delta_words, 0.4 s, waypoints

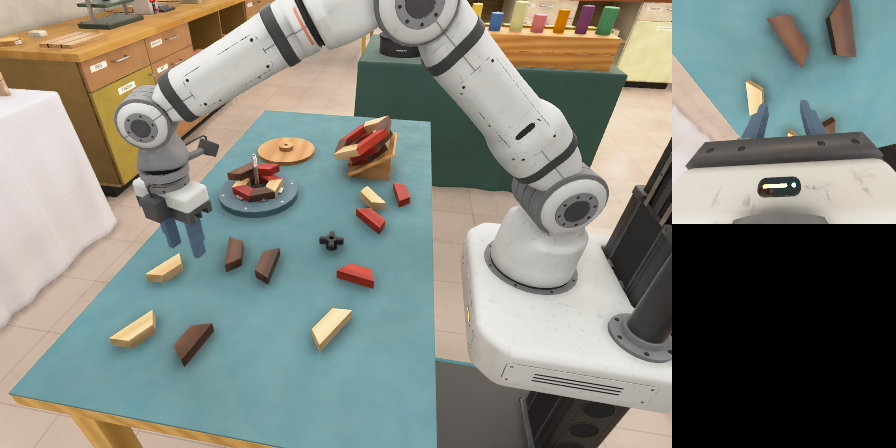R -253 427 523, 0 100 1, 89 0 -46, 46. Base. Camera 513, 0 59 81, 100 0 0

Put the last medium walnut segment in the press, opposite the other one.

R right 33 down 34 near 140 ccw 5 B500500500
